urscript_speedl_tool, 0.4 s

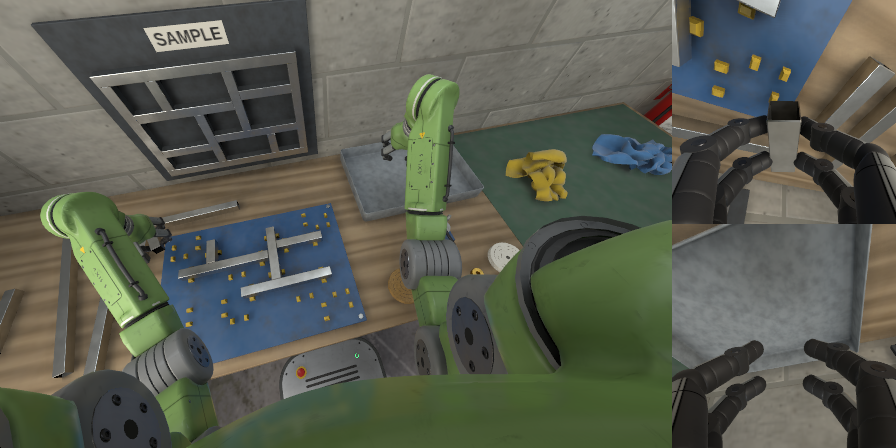R 183 497 550, 1 89 45, -100 0 2, 35, tips 18 -25 146, 18 26 146, -18 25 146, -18 -25 146. L -496 589 312, -22 93 31, -81 0 -58, 19, tips 18 17 146, 18 -18 146, -18 -18 146, -18 17 146. Base. Camera 675, 0 85 52, 100 0 0

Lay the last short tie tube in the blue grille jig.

speedl(in_tool([0.000, 0.000, 0.000, 0.00, 0.00, 0.00]), a=5) # right
rq_move(186) # right
set_thumb([0.000, 0.000, 0.000]) # right
set_index([0.000, 0.000, 0.000]) # right
set_middle([0.000, 0.000, 0.000]) # right
set_ring([0.000, 0.000, 0.000]) # right
speedl(in_tool([0.033, -0.238, -0.016, 0.06, 0.00, 0.17]), a=5) # left
rq_move(247) # left
set_thumb([0.000, 0.014, 0.007]) # left
set_index([0.000, -0.017, 0.010]) # left
set_middle([0.000, -0.017, 0.012]) # left
set_ring([0.000, 0.017, 0.012]) # left
set_base([0.000, 0.000, 0.000])
